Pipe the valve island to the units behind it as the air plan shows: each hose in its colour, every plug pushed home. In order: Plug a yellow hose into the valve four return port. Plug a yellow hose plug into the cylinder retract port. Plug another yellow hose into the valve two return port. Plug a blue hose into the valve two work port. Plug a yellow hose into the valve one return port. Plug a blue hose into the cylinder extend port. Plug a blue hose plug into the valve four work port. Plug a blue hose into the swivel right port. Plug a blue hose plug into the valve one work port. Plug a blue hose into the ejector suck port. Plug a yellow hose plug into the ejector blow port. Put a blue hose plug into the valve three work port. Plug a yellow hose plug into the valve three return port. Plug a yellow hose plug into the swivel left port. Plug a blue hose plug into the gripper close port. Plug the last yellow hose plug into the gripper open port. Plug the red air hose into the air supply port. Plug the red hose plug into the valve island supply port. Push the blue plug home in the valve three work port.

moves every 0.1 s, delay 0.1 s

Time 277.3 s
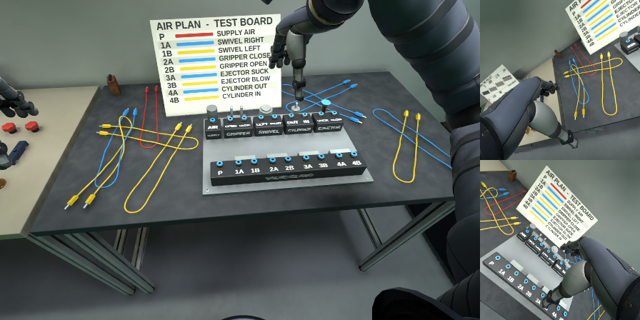C549 R522558354500600500473500596096t515488623i521606624m504606625r487607622l472604602e594556323 L414560317500600500528500404096t515512623i521394624m504394625r487393622l472396602e372565258 E484549

hold
B500500496
B500500486
B500500471
R502500500 L502500501 B500500456
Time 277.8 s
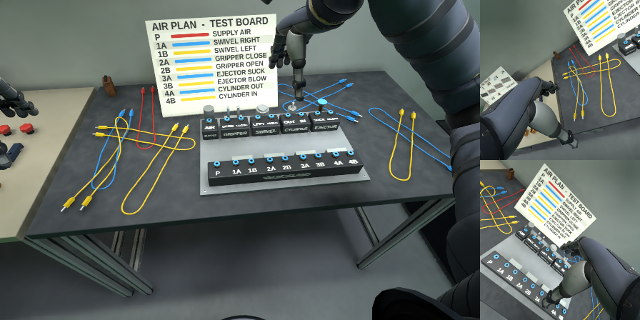C549 R522558354500600500473500596096t515488623i521606624m504606625r487607622l472604602e594556324 L414561317500600500528500404096t515512623i521394624m504394625r487393622l472396602e372565257 E484549

R503500500 B500500444
R503500500 B500500436
L501499500 B500500430
B500500426
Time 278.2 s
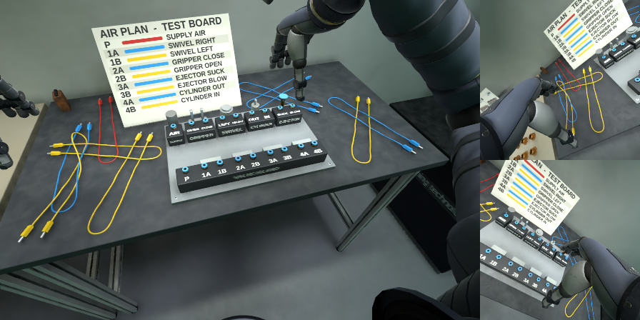C549 R522558353500600500473500596096t515488623i521606624m504606625r487607622l472604602e592556325 L414561317500600500528500404096t515512623i521394624m504394625r487393622l472396602e371565254 E484549

B500500425
L501500500 B500500428
B500500434
B500500443
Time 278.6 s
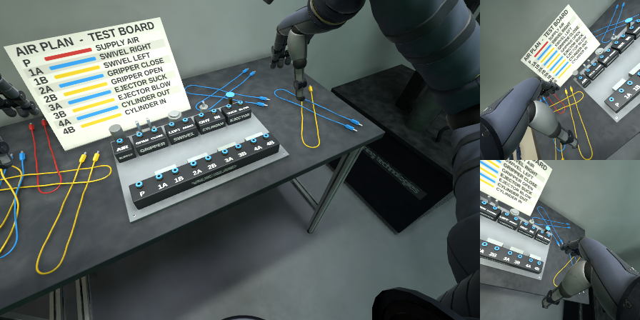C549 R522558353500600500473500596096t515488623i521606624m504606625r487607622l472604602e592556325 L414561317500600500528500404096t515512623i521394624m504394625r487393622l472396602e371565255 E484549

B500500454
L498500499 B500500466
L498500499 B500500480
R498500500
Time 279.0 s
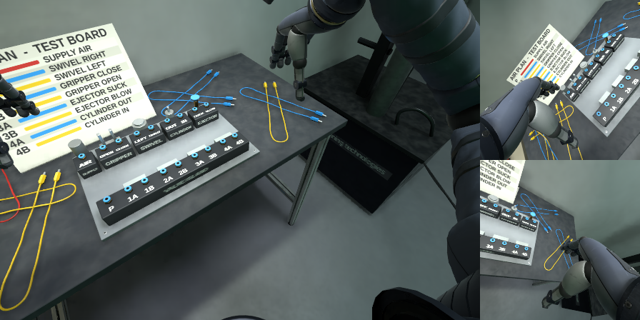C549 R522558353500600500473500596096t515488623i521606624m504606625r487607622l472604602e594556323 L414560317500600500528500404096t515512623i521394624m504394625r487393622l472396602e371565257 E484549

L498500498
hold
hold
hold
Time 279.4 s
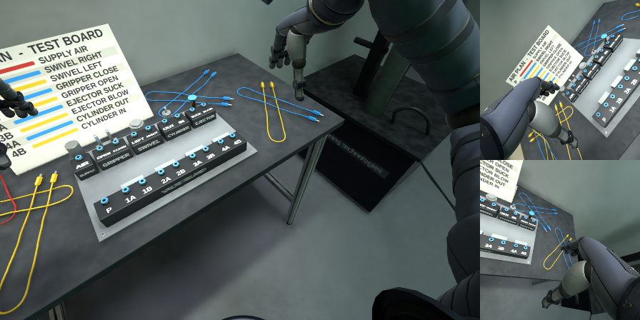C549 R522558354500600500473500596096t515488623i521606624m504606625r487607622l472604602e595556323 L414561317500600500528500404096t515512623i521394624m504394625r487393622l472396602e372565258 E484549

hold
E505500
E526500
E558499
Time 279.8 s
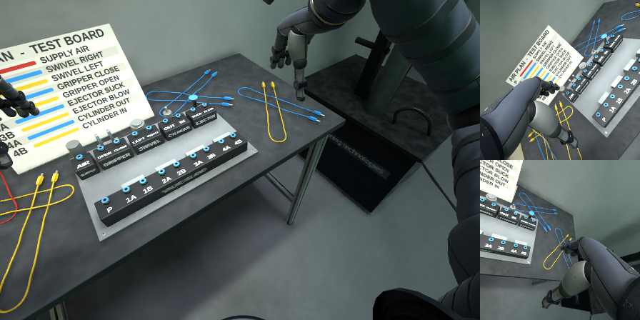C549 R523558353500600500474500596096t515488623i521606624m504606625r487607622l472604602e596556322 L415560318500600500526500404096t515512623i521394624m504394625r487393622l472396602e372565259 E485549

E592498
E615498
E620498
E607498
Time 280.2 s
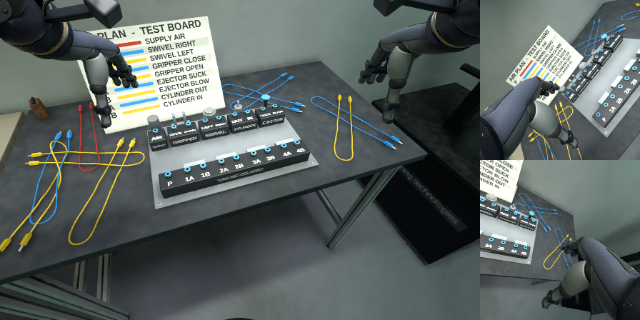C549 R567558336500600500512500599096t515488623i521606624m504606625r487607622l472604602e622556280 L453561343500600500489500401096t515512623i521394624m504394625r487393622l472396602e392565305 E507549

E577499
hold
hold
hold
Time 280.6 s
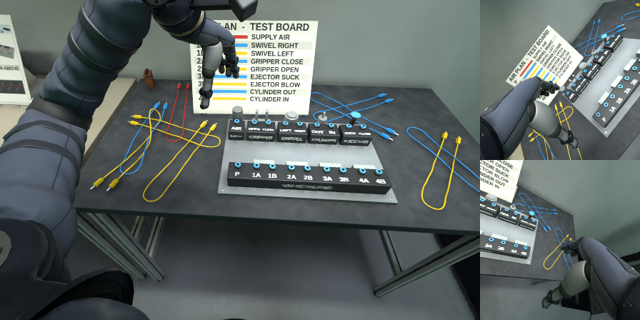C549 R597559309500600500543500590096t515488623i521606624m504606625r487607622l472604602e631556238 L491561352500600500458500409096t515512623i521394624m504394625r487393622l472396602e421565335 E525549

hold
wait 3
Lm500501500
Li498500500m500515500r500508501l500501501
Li496500500m500547485r500538496l502520507
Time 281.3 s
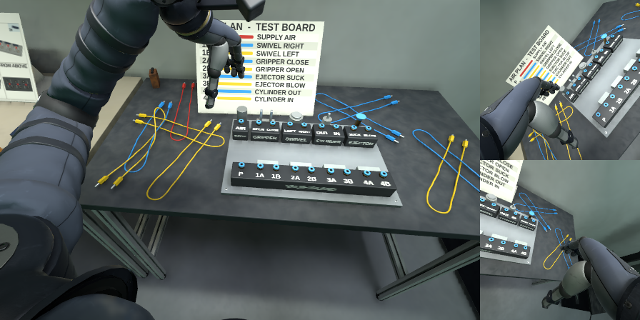C549 R598559308500600500544500590096t515488623i521606624m504606625r487607622l472604602e631556236 L493561352500600500456500410096t515512623i521394624m504395625r487393622l472396602e422565336 E526549

Li495500500m501555465r502563471l505552498
Lm502541453r502553450l507562471
Li498500500m502517465r502526452l505541452
Lr501504473
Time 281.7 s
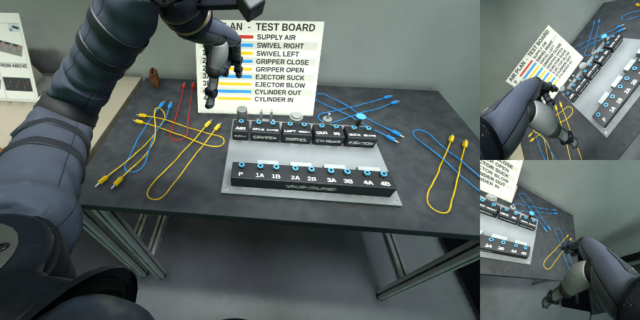C549 R598559308500600500544500590096t515488623i521606624m504606625r487607622l472604602e631556236 L493561352500600500457500410072t515512623i516396624m505454584r489459583l478458588e422565336 E526549

Lm501501495l500500483
hold
Rm500499500 Lm500500499r500500499l501500498
Ri498500500m500485500r500492501l500499501
Ri496500500m500453485r500462496l502480507 Ll500499499
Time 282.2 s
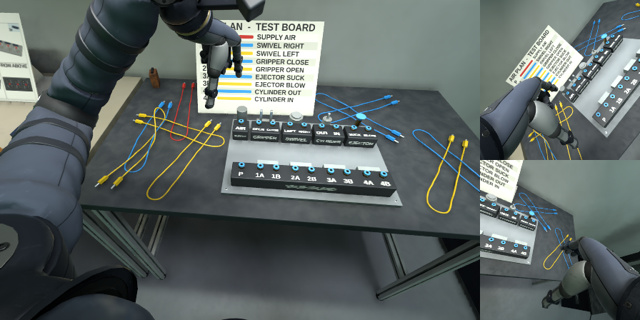C549 R598559308500600500544500590096t515488623i521606624m504606625r487607622l472604602e631556236 L493561352500600500457500410072t515512623i515394624m507456575r490460567l479462561e422565336 E526549

Ri495500500m501445465r502437471l505448498
Rm502459453r502447450l507438471
Ri498500500m502483465r502474452l505459452
Rr501496473l502487464
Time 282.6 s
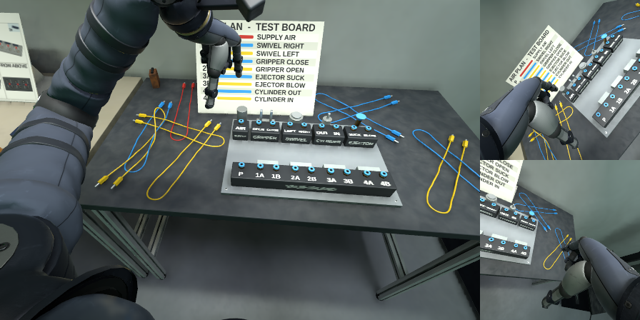C549 R598559308500600500544500590073t515488623i516604624m505548592r489544594l477552599e631556236 L493561352500600500457500410072t515512623i515394624m506456574r490460566l478461560e422565336 E526549

Rm501499495l500500483
hold
R502500500501500502500t500508501i500492501m500500499r500500499l501501497 L498500503500499500500t500492502i500508502
R505500500503500505500t500512501i500489501e505497484 L495502510500498500500t500488501i500511501e488494496
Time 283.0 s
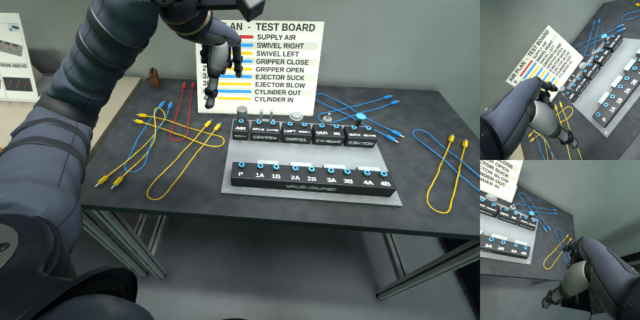C549 R598559308500600500544500590072t515488623i515605624m506544575r490540567l478538562e631556236 L493561352500600500457500410072t515512623i515394624m506456574r490460566l478461560e422565336 E526549

R510502499506501509500t500513501i500487501e508500471 L493508516500495499500t500489501i500512501e478491492
R516506499510501514500t500511497i500487491l500500499e507512463 L491517519499491498500t500490499i500511494e473492489
R522514499513500519500t500511491i500486486e505524453 L489529523499488497500t500491493i500513487e472496486
R529525500515500523500t500513483i500489484 L488538527499485496500t500488486i501513483e475504485
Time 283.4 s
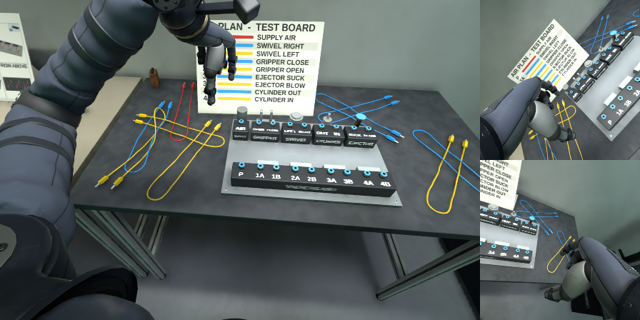C549 R601560308487599509544498590049t515503624i515589624m506544574r490540566l479539560e634558226 L490565358501600499464500407051t515499624i516410624m506456574r490460566l478461560e414563333 E526549

R533532500516500525500i501490490 L488544528499481495500t501489484i501510488e480512486
R533536500517500525500t501511491i502490496 L487547529500477494500t501489488i501510495
R533538500518500526500t501510497i501491499 L486546528500474494500t501488494i501510499
R533538501519499526500t501510499 L487543526501473493500i500505500
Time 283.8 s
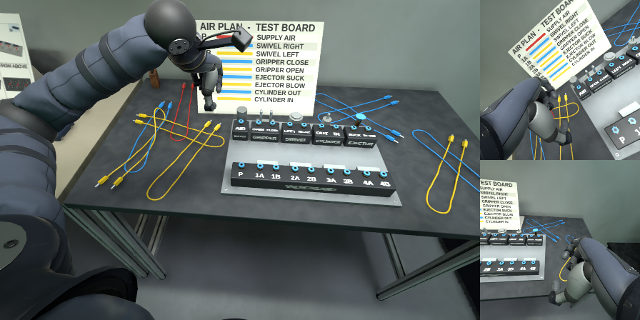C549 R613572309454584529545494589027t516517608i517573608m506544574r490540566l479539559e633566199 L485583371509600499490500400028t516484608i517426608m506456574r490460566l478461560e406567328 E526549

R534538502519499525500t500502499i500496500 L489539524502472493500t500497500i500504500
R535539503519500525500 L491535521502471493500i500502500
R533537502518499524500t500499500i500499500 L491533519502471494500t500501500
R528534501516498521500t501503500 L491531518503471494500t500497500
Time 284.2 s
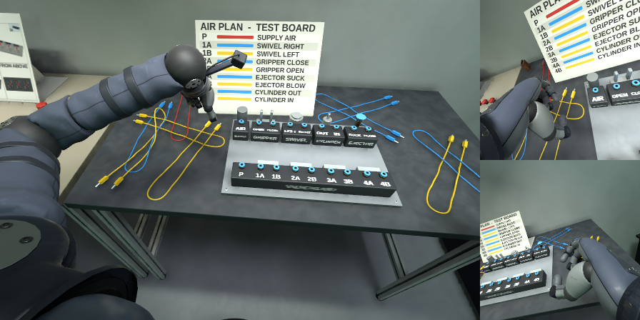C549 R626587311428550547548487587016t517524606i517567608m506544574r490540566l479539559e630573190 L480600381518598506531500405017t517477607i517433608m506456574r490460566l478461560e406574326 E526549

R522528502514498518500t501503500 L491530517504472494500t500499499i500502499
R517523502511498515500t500503499i500496499m500500499r500500499 L492530517505473495500t500495498i501506498m500500498r500500498l501500498e515515503
R513517502508498511500t500502500i500499500m500499500e486530524 L493527515505475496500t500499499i500501499m500501500r500500499l501500500
R510512501506499507500t500503499i500497499m500500499e489521520 L494523513504477497500t501495499i501504499m500500499r500500498l500500499
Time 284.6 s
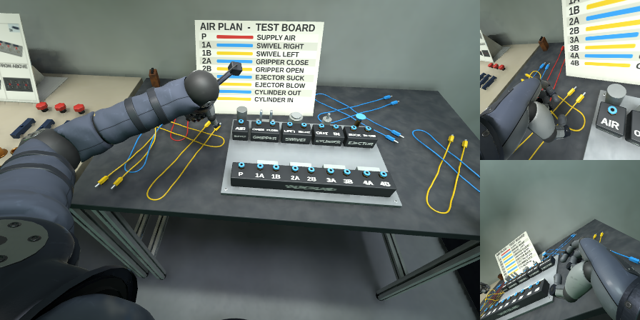C549 R636598311417518552550483585013t517526606i517566608m506544574r490540566l479539559e622595199 L477613389522596519567500426014t517475606i518435607m506456574r490460566l478461559e411581326 E526549

R505508501503499504500t500500501i500502500m500500501e493512513 L495520510504481497500t500500501i499497501m500500501r500500501l500500501
L497516508504484498500
L497512506502488499500t500501501
R500499500500500500500 L498508504501492499500
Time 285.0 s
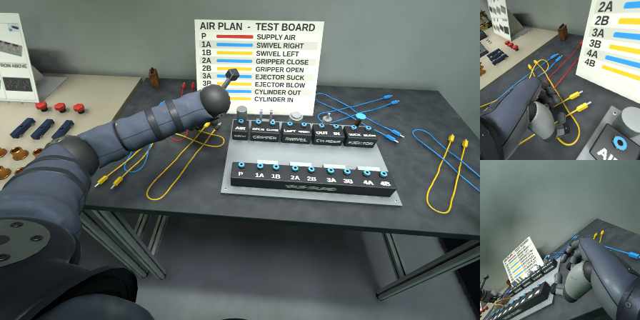C549 R639601312415509552550482585012t517528607i518566607m506543574r490540566l479539559e618601205 L474622395518593531586500449011t517472606i518435607m506457574r490460566l479461559e418587327 E526549

L499505502501495500500
L500502501501498500500
hold
L499500500
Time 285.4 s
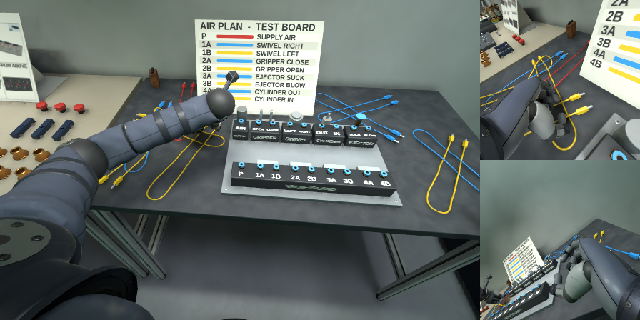C549 R639601312415509552550482585013t517527607i518567607m506543575r490540566l479539559e618601205 L474624396516593534590500456012t517472606i517434608m506457574r490460566l479461560e420588328 E526549

hold
L501503501
L504508504
L505512506
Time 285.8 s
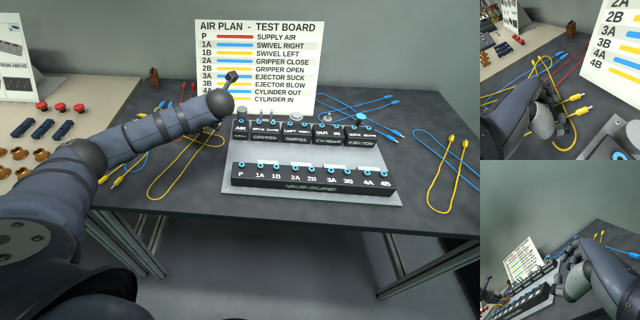C549 R639601312415509552550482585013t517527607i518567607m506543575r490540566l479539559e618601205 L474625396516593534590500456012t517472606i517434608m506457574r490460566l479461560e420589327 E526549

L505514506
L504514505
L502514503500501500500
L501513502
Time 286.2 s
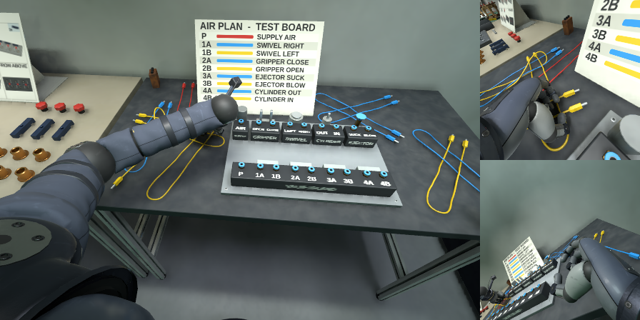C549 R639601312415509552550482585013t517527607i518567607m506543575r490540566l479539559e618601205 L476630399516593534590500456012t517472606i517434608m506457574r490460566l479461560e423591328 E526549

L501512501500500500500
L501510503
L503506505
L504506508
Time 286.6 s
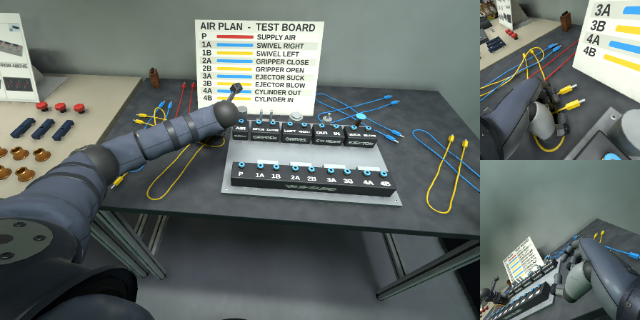C549 R639601312415509552550481585013t517527607i518567607m506543575r490540566l479539559e618601206 L476635400516593534590500456012t517472606i517434607m506457574r490460566l479461560e425592328 E526549

L504506510
L503506508t501501501
L503506506t501502502
R500500501 L502506505i500500501
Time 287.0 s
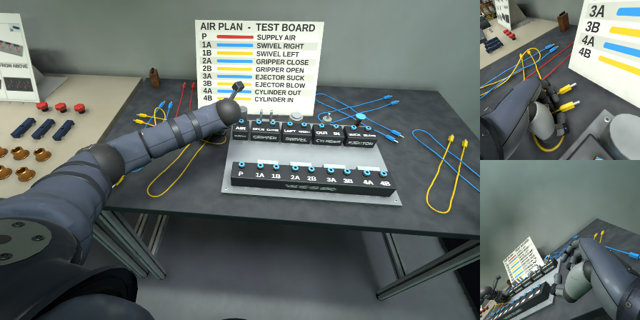C549 R639601312415509552550481585013t517527607i518567607m506543575r490540566l479539559e618601206 L478635403517593534590500456011t517472605i517434607m506457574r490460566l479461560e427592329 E526549

hold
Lt502502502
Lt502502502
hold
L501506502t501496501i501505500
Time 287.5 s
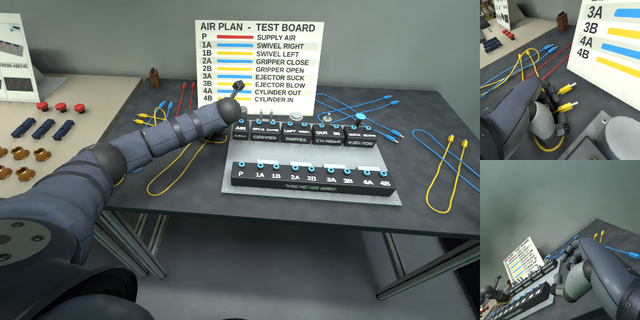C548 R639601312415509552550481585013t517527607i518567607m506543575r490540566l479539559e618601206 L478635404517593534590500456012t517472606i517434608m506457574r490460566l479461560e428592329 E526549

L502506503
Lt500496500i500505500
L500506503i500505500
Lt500498500i500505500
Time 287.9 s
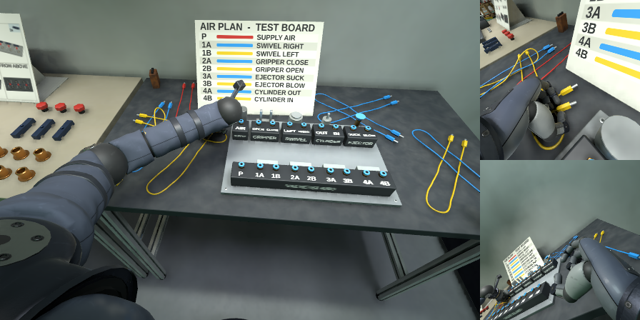C548 R639601312415509552550481585013t517527607i518567607m506543575r490540566l479539559e618601206 L479635404517593534590500456007t517469606i518438608m506457574r490460566l479461560e428592329 E526549

Lt500501501
L500506501t500502500i501505500
Li501505500
Li501505500
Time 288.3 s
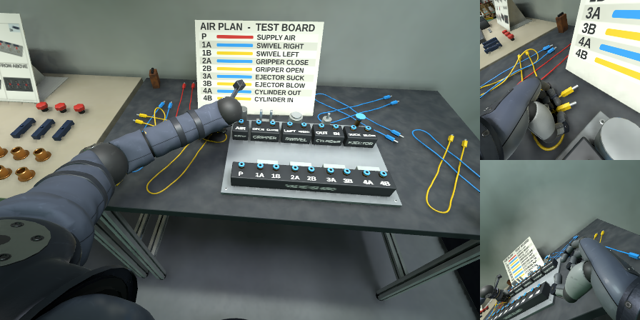C549 R639601312415509552550481585013t517527607i518567607m506543575r490540566l479539559e618601206 L478635405517593534590500456005t517470606i519443608m506457574r490460566l479461560e429592329 E526549

Lt500497500i500502499
Lt501489497i501508495m500500498r500500498l500500498
Lt502482493i503514490m500500497r500500497l501500497
Lt502482491i504517489m500500497
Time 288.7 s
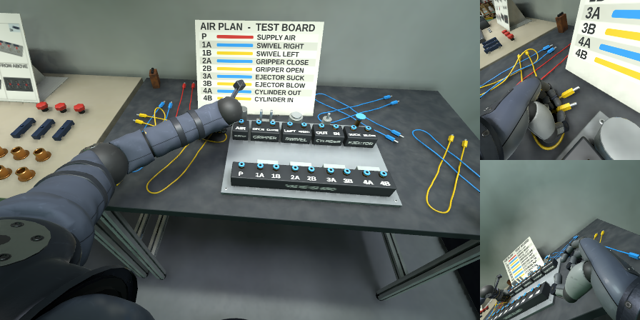C549 R639601312415509552550481585013t517527607i518567607m506543575r490540566l479539559e618601206 L479635405517593534590500456002t518468606i519445607m506456573r490460565l478461559e429592329 E526549

Lt501485493i503514492m500500497r500500497l501499497
Lt501487494m500500497r500500497
Lt501486493m500500497l500500498
Lt501485492i503515492m500500497r500500497l500500498
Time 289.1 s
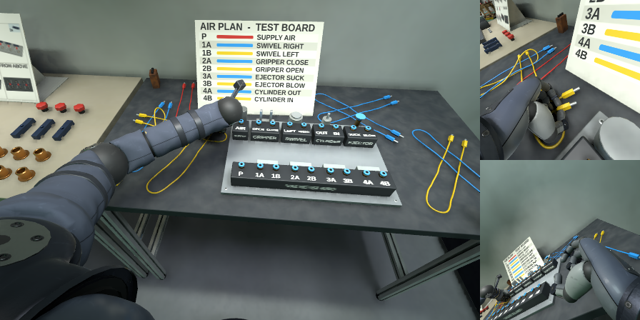C549 R639601312415509552550481585013t517527607i518567607m506543575r490540566l479539559e618601206 L479635405516592534590500456001t518466606i519445607m507456569r490460561l479460555e429592329 E526549

hold
Lt501484491i503516490m500500497r500499498l500499498
hold
Lt502483490i504517489m500499498r500499498l500499498
